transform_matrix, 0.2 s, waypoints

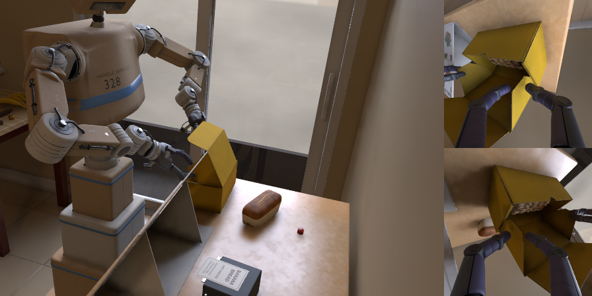R 412 -110 1008, 59 58 -55, -41 81 42, 24, tips 0 -21 146, 0 20 147. L 400 107 999, 64 -53 -55, 34 84 -42, 25, tips 0 21 146, 0 -20 147. Base. Camera 798 -1189 1628, -23 87 -42, 95 30 8
right matrix: -0.694 -0.408 0.593 0.412 0.023 0.811 0.585 -0.110 -0.720 0.419 -0.553 1.008; gripper: 0.024; thumb: 0.000 -0.021 0.146; index: 0.000 0.020 0.147
left matrix: -0.687 0.339 0.643 0.400 -0.081 0.843 -0.531 0.107 -0.723 -0.417 -0.552 0.999; gripper: 0.025; thumb: 0.000 0.021 0.146; index: 0.000 -0.020 0.147
base: 0.000 0.000 0.000

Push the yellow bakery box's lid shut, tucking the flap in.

right matrix: -0.693 -0.409 0.593 0.392 0.023 0.810 0.586 -0.124 -0.720 0.420 -0.552 1.022; gripper: 0.025; index: 0.000 0.021 0.146
left matrix: -0.686 0.340 0.643 0.379 -0.081 0.843 -0.531 0.120 -0.723 -0.417 -0.551 1.013
